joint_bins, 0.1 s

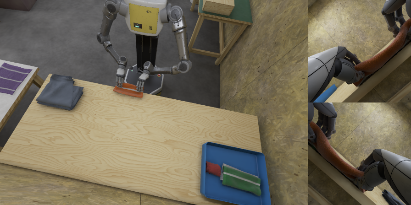R joints -3 29 -48 104 -77 -45 93, 514 -134 29, 75 -3 -66, 66 13 74, 4, tips 16 38 134, 25 57 136, 9 58 137, -12 53 132. L joints 41 32 -104 102 -51 -90 111, 521 39 28, 75 -3 -66, -65 18 -74, 3, tips 18 -49 133, 25 -73 134, 7 -63 140, -11 -60 131. Torso joints 772. Base. Camera 1153 183 1150, -43 0 -90, -15 99 8

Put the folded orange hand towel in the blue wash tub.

130 127 128 139 145 123 108 0 128 128 128 128 128 128 128 128 128 128 128 128 132 132 130 139 135 129 122 0 128 128 128 128 128 128 128 128 128 128 128 128 129 128 128 128
